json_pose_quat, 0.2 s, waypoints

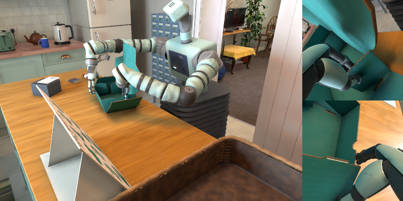R 618 -69 83, -20 -25 -95, 58 75 -32, 81, tips 13 -13 102, 17 89 104, 4 89 106. L 518 108 57, -3 -8 -100, 33 94 -9, 0, tips 12 -34 104, 17 -43 104, 3 -44 105. Base. Camera 912 1093 522, -44 -80 -41, -88 48 -1
{"right": {"position": [0.618, -0.069, 0.083], "rotation": [0.054, -0.317, -0.934, 0.154], "gripper": 0.081, "thumb": [0.013, -0.013, 0.102], "index": [0.017, 0.089, 0.104], "middle": [0.004, 0.089, 0.106]}, "left": {"position": [0.518, 0.108, 0.057], "rotation": [0.008, -0.167, -0.985, 0.044], "gripper": 0.000, "thumb": [0.012, -0.034, 0.104], "index": [0.017, -0.043, 0.104], "middle": [0.003, -0.044, 0.105]}, "base": [0.000, 0.000, 0.000]}

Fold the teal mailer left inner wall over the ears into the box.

{"right": {"position": [0.612, -0.062, 0.078], "rotation": [0.041, -0.247, -0.958, 0.140], "gripper": 0.075, "thumb": [0.016, -0.001, 0.106], "index": [0.018, 0.092, 0.103], "middle": [0.004, 0.089, 0.105]}, "left": {"position": [0.518, 0.109, 0.050], "rotation": [0.008, -0.167, -0.985, 0.043], "thumb": [0.016, -0.067, 0.084], "index": [0.016, -0.020, 0.090], "middle": [0.005, -0.026, 0.093]}}
